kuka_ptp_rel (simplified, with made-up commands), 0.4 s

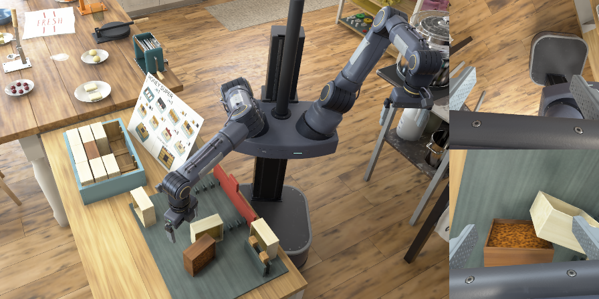R joints -13 72 -80 57 55 82 81, 591 -365 156, -6 3 -100, -84 54 7, 110. L joints 0 -2 0 84 -20 97 -2, 363 330 455, 0 0 -100, 0 -100 0, 110. Torso joints 573. Base. Camera 1408 -217 1314, -72 -1 -70, -4 100 2

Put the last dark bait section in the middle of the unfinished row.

R: PTP_REL {A1 2.23, A2 4.15, A3 1.27, A4 -13.17, A5 1.65, A6 3.71, A7 17.98}
L: PTP_REL {A1 -0.04, A2 -0.04, A3 0.05, A4 -0.16, A5 -0.01, A6 0.20, A7 0.02}
SET_torso({t1 -1.0})
